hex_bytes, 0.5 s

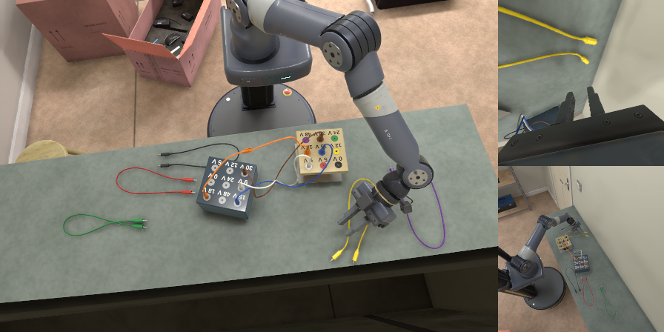R 193 881 158, -64 61 -47, 33 -33 -88, 26. Base. Camera 968, -7 93 36, 100 8 0

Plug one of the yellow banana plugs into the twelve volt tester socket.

94794294E7497AA2B0C32800800800
